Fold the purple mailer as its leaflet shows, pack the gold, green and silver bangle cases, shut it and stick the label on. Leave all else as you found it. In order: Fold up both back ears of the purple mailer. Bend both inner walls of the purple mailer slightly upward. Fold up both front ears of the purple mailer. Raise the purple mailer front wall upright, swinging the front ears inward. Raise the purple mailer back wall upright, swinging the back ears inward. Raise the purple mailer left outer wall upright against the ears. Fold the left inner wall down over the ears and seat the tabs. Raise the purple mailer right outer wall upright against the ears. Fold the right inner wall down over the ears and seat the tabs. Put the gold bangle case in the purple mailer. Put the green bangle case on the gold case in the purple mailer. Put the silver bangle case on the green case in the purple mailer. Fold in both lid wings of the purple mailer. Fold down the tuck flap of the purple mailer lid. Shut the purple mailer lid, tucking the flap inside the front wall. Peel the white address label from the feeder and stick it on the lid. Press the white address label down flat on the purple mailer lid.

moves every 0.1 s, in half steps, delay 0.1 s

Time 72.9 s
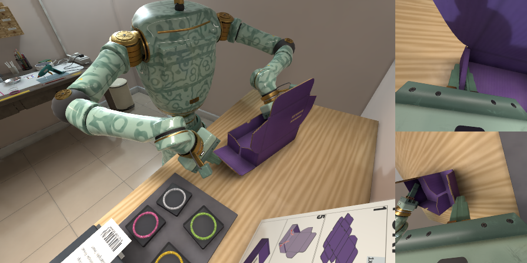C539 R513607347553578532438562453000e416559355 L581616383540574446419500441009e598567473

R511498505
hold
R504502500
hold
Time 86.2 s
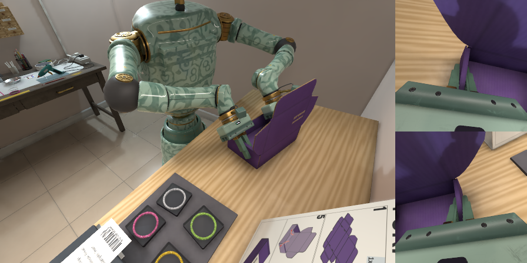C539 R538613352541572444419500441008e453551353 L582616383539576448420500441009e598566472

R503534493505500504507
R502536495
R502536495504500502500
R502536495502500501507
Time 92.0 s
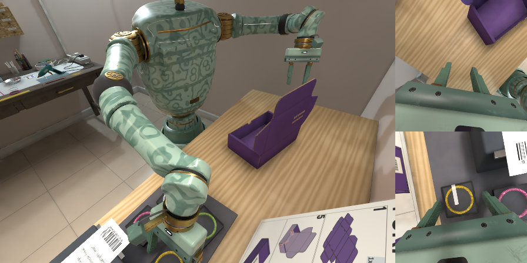C539 R479617281473590465421500562096e447549352 L595586421494596472403501524045e608547506

hold
hold
hold
hold
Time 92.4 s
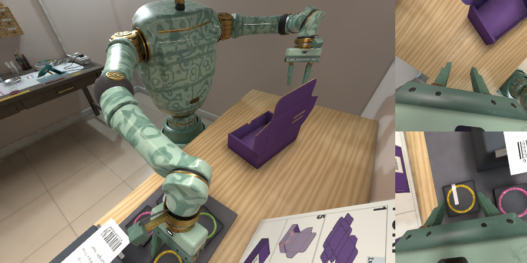C539 R479617281473590466421500562073e448549352 L595586421494596472403500524045e608547506

R497502501500500500492
hold
hold
R497470501
R497434501
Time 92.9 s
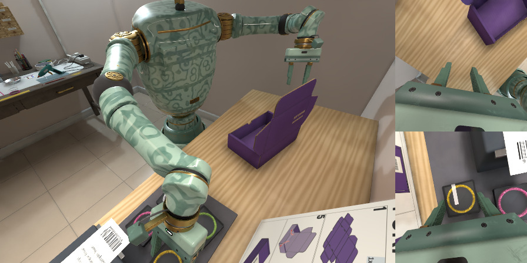C539 R479617281473590466421500562073e447548352 L595586421494596472403500524045e608547506

R501398503500498500500
R509386513502492501500
R522412545502476501500e452440500
R530450579502458501500e430452499
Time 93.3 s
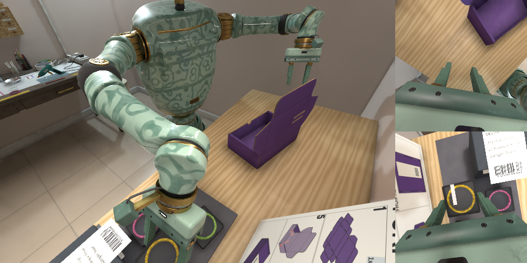C539 R482594285476590463416500554073e439536351 L595586421494596472403500524045e608547506

R537478602502446501500e424470503
R542494616503438499500
R546502622502436501500
R547502624502434501500
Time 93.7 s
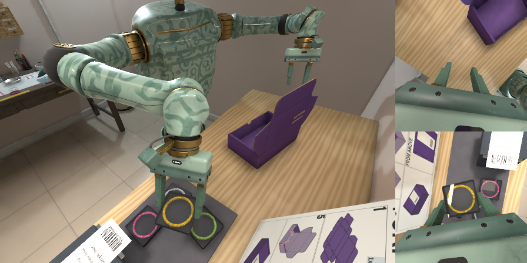C539 R489592305492590457402500519073e425532352 L595586421493596472403500524045e608547506

R547502624503434499500
R547504624503434499500
R553506620502438501500
R562506616502442501500
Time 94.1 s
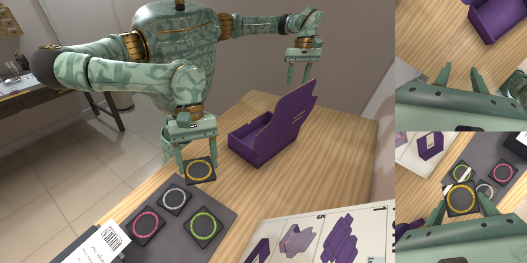C539 R500593331513590458404500470073e422533353 L595586421494596472403500524045e608547506

R574508608503452499500e553494495
R587508599501464498500
R599510586500478500500
R609514575500488500500
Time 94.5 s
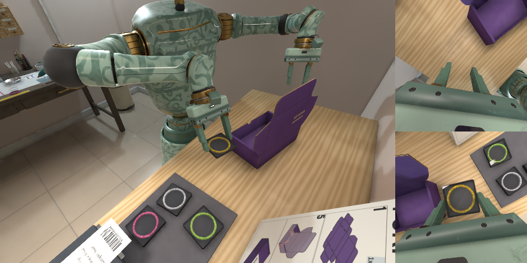C539 R517594353525590464418500442073e438531352 L595586421494596472403501524045e608547506

R612514568
R614514564
R596510554
R573508542
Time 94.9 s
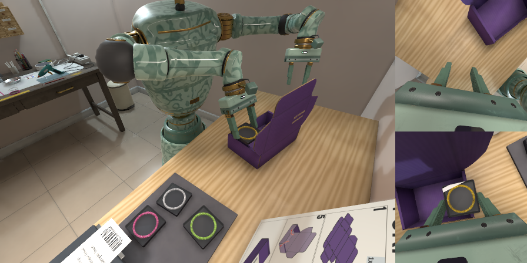C539 R541597367525590465420499440073e465532358 L595586421494596472403501524045e608547506

R546504525
R523502512
R508500506501500498500
hold
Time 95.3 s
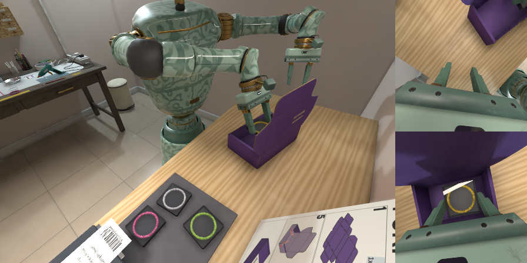C539 R550598371526590465420500440073e471533361 L595586421494596472403501524045e608547506

hold
R500526500
R503552499
R503570499
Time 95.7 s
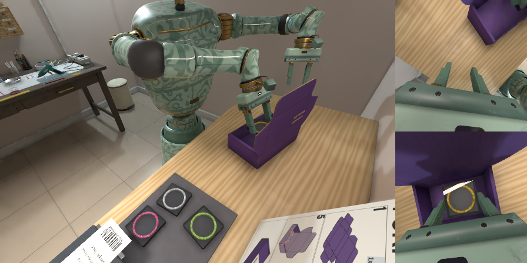C539 R550604371526590465420500440073e472537361 L595586421494596472403501524045e608547506

R500574500
R497560501
R497540501
R499518502
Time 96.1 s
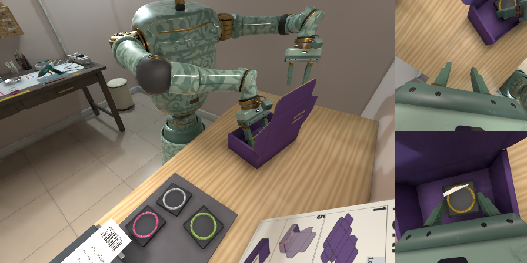C539 R550616371526590465420500440073e473546361 L595586421494596472403501524045e608547506

R499504502500500500519
hold
hold
hold
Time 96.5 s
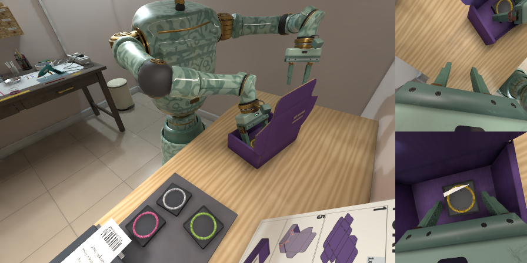C539 R550618371526590465420500440092e473546361 L595586421494596472403500524045e608547506

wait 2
R499468502
R497432501
R491402500
R480392495
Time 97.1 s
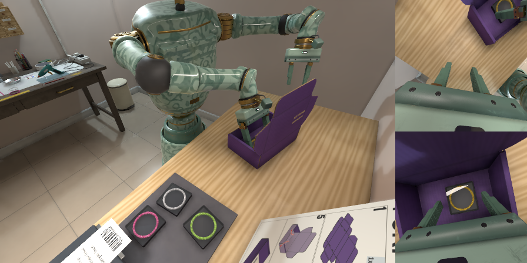C539 R550608371526590465420500440092e471538360 L595586421494596472403500524045e608547506

R445420475
R409460453
R389484439
R386492436
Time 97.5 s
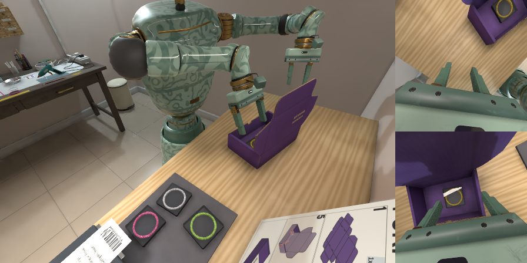C539 R536594365527590465420500440092e452531354 L595586421493596472403500524045e608547506

R391494431501500503500
R398496424503500503500
R411496410506500505500
R424498396509498509503
